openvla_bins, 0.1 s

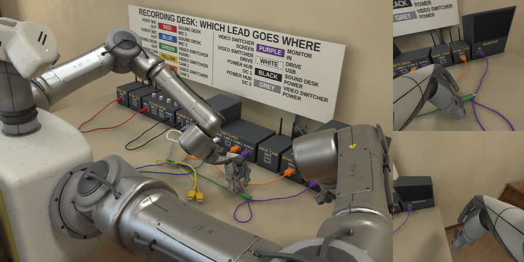R 299 148 849, -6 62 79, 99 -5 11, 10, tips 17 32 122, 18 69 124, 7 47 80, -11 43 71. L 141 179 1229, 32 93 17, -65 35 -68, 10, tips 17 -32 122, 18 -70 124, 7 -47 80, -11 -44 71. Base. Camera 1609, 0 -89 -45

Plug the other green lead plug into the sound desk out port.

128 128 128 128 128 128 24 128 128 128 128 128 128 128 128 128 128 128 128 129 130 128 128 129 129 25 128 128 128 128 128 128 128 128 128 128 128 128 128 128 128
